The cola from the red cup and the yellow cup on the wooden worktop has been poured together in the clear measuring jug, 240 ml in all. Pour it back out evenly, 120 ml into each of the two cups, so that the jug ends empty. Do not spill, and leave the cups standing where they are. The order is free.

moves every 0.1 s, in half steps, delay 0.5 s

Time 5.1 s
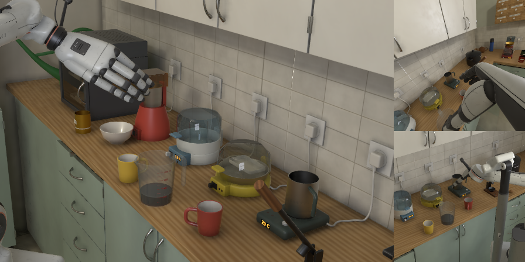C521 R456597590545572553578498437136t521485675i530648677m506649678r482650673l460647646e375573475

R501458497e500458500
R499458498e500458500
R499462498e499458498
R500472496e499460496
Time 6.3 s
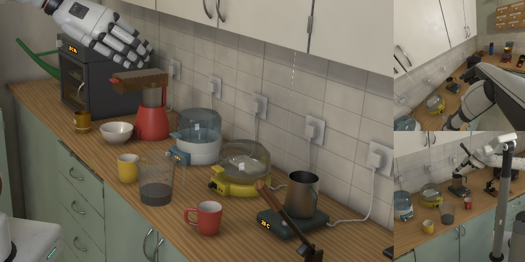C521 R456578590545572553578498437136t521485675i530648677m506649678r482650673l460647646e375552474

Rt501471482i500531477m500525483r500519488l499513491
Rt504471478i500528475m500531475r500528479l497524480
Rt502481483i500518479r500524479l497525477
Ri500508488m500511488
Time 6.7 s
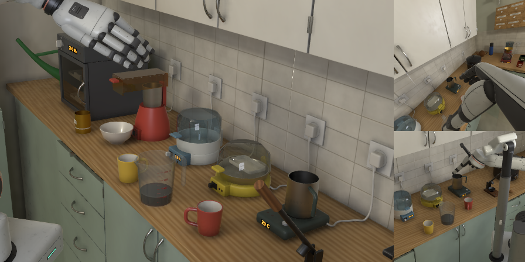C521 R456578590545571553578498437136t521483675i530649677m506650678r482650673l460647646e375552474

Ri500503496m500504495r500507492
Rr500505495l499505493
Rl498505493
R501498497t500503500i500497504m500497504r500496504l501495505
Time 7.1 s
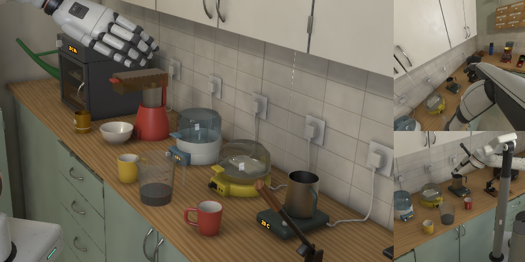C521 R456578590545571553578498437136t523451653i530682651m506681653r482677653l458668629e375552474

R501492497500494500500t500510505i500491509m500491510r500489511l503490511
R503484497500488500500t500511510i500487512m500488512r500487512l502493507
R506476498499482503500t500512511i500487512m500487512r500488511l501495504
R510474503497476503500t500511509i500489510m500489509r500495505l500498502
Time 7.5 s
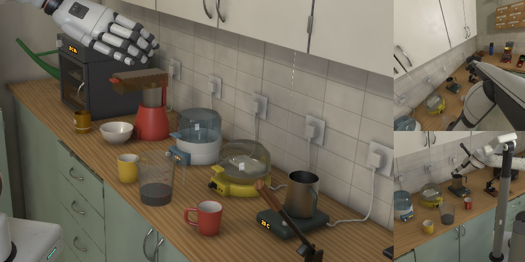C521 R456578590545571553578498437136t521448650i530685647m505685648r482686644l457675622e375552474

R517480511494468502500t500503503i500496504m500495505r500496504
R524490519494464502500i500496503m500497503r500497503
R528504524496464501500t500498499
R528516524496464500500t500501500
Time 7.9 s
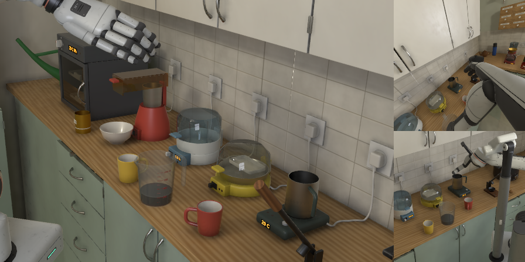C521 R456575591540572557583498444136t521459659i530672660m506673661r482672657l460665632e373553472

R525524523496464500500
R523528521496464500500t500503501
R521530518496464500500i500498501m500498500
R521532518496464500500t500502501i500501500m500500499
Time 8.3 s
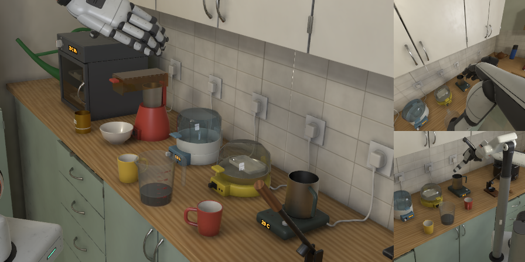C521 R460573595522575562594499467136t521463663i530666665m506667667r482668661l460664634e366553473

R521532516496466500500i500501500
R520532514497466499500m500501500
R518534515497464499500
R516536515496464500500
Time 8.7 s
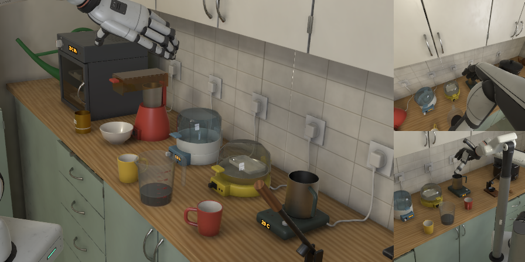C521 R464579601504578562600499495136t521466664i530665666m506666667r482667662l460664634e362552480

R516536515495464498500
R516538513497464497500
R513540512497464499500
R513538512497464499500
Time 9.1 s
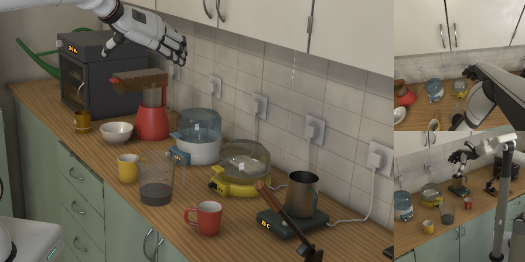C521 R467587605487580558597499523136t521467665i530666666m506666667r482667662l460664634e365549489

R510538511497464497500
R510538511497464497500
R510540509497464497500
R508538510497466497500
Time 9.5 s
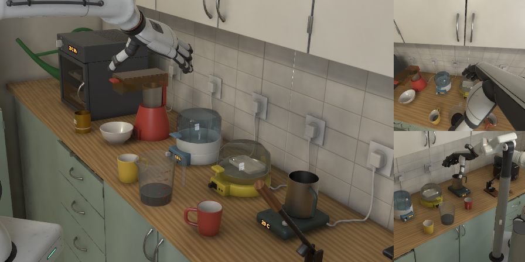C521 R470595608473583550587499549136t521467665i530666666m506666667r482667662l460664634e374547498

R505538509497466497500
R505538509497464497500
R507540508497464497500
R507538508499464496500
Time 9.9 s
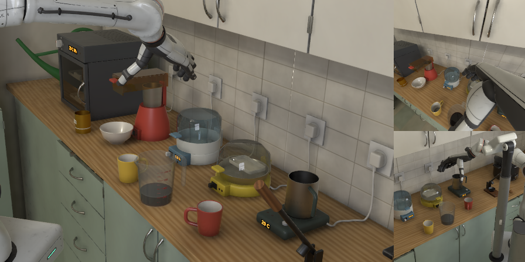C521 R472604610463585538570498572136t521467665i530666666m506666667r482667662l460664634e387547506

R505538507499464496500
R503538508499466496500
R503540508499466496500
R502540506498464494500
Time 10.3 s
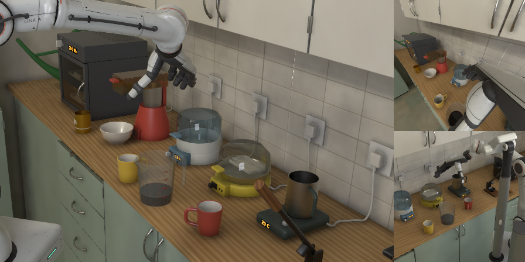C521 R473613612457587524547499588136t521467665i530666666m506666667r482667662l460664634e400549513

R500538506498464494500
R500538506500464496500
R500540504500464496500
R500540504500464496500
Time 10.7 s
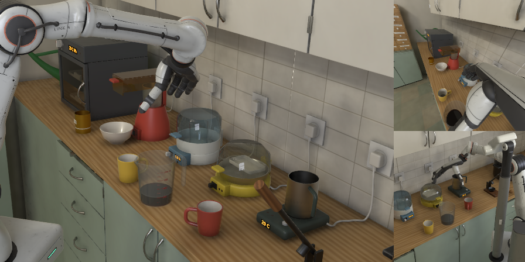C521 R474622613455589510521499598136t521467665i530666666m506666667r482667662l460664634e412554521

R498538505500466496500
R499540503500466496500
R496538501500464496500
R497538503500464496500
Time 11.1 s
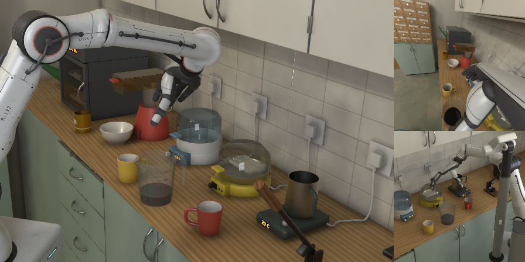C521 R475631614458591498492499600136t521467665i530666666m506666667r482667662l460664634e422560528

R497538503502464495500
R496538501502466495500
R498532501500472496500
R498528501501478497500
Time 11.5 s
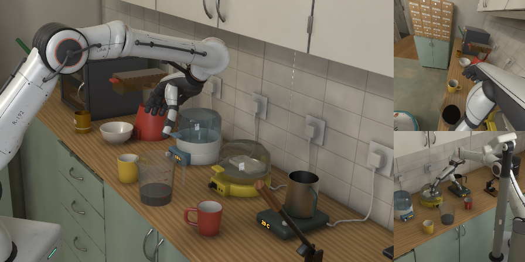C521 R475640614463592487466499594136t521467665i530666666m506666667r482667662l460664634e430568535

R496526500499486498500
R497522497
R499512498500500500500
R499504498
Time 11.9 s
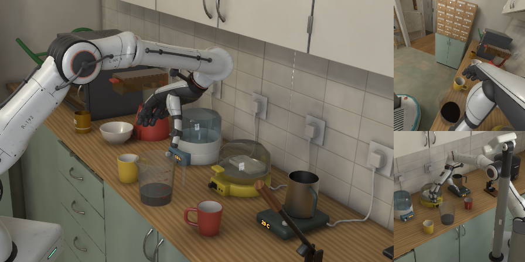C521 R476649615471594480443500582136t521467665i530666666m506666667r482667662l460664634e434575541

hold
hold
hold
hold
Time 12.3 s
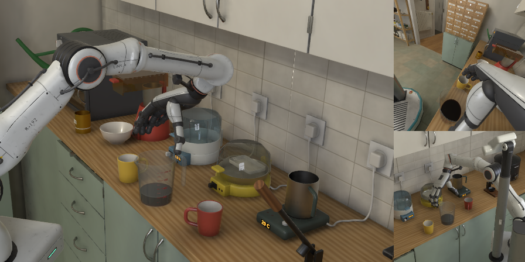C521 R476654615473594478438500578136t521467665i530666666m506666667r482667662l460664634e436578544

R497496497
R494496496
hold
hold
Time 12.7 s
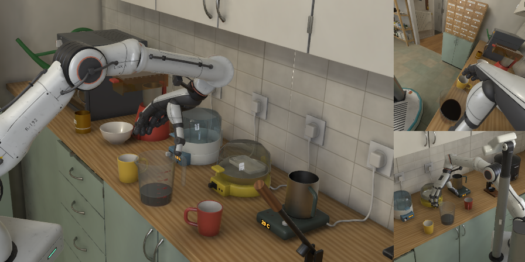C521 R476654615473594479438500578136t521467665i530666666m506666667r482667662l460664634e436578543

hold
R497512499t500503502i500496503m500496503r500496503l500495504
R496528500t500509506i500490507m500491507r500490507l500490508
R494544500t500512508i500487509m500488509r500487508l500488509
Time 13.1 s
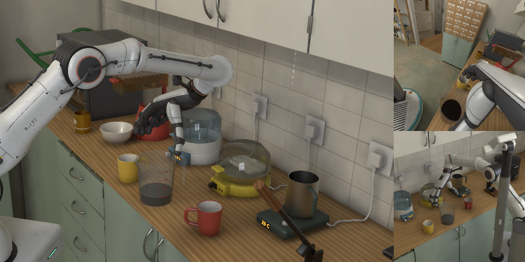C521 R475654615473594479438500578136t521467665i530666666m506666667r482667662l460664634e435577543

R496550500i500486508m500487508r500487508l500489508
R497554499t500506503i500485505m500486504r500487505l500490506
R497546499t500507503i500485503m500486502r500488502l500490506
R497534499t500511504m500488500r500489500l501492505
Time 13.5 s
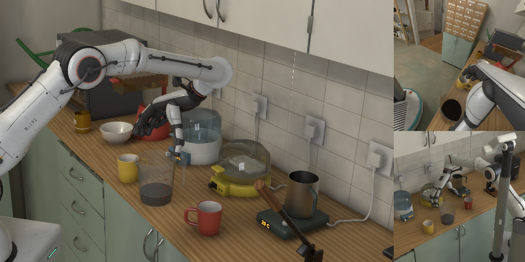C521 R475657615473594479438500578136t521470667i530662669m506663670r482663665l460659638e436578544

R497524499i500491500m500488500r500488500
R497512499t500509502i500489500m500488500r500487500l500496502
Rt500506500i500488500m500487500r500487500l499500500
Rt500501500i500499500m500500501r500494500l500500501
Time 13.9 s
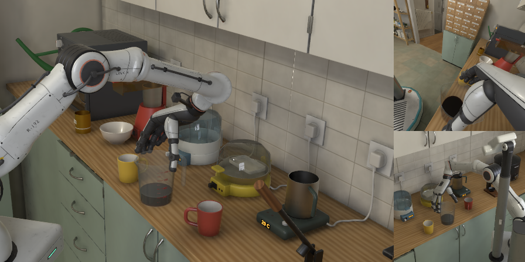C521 R474668615473594478438500578136t521481673i530642678m506645678r482646673l460645647e437581545

R499498498t500511503i500497501m500499500l501496502
Rt501525504i500491501m500497500l501491504
Rt501534503i500484501m500492499
Rt500530503i499482501
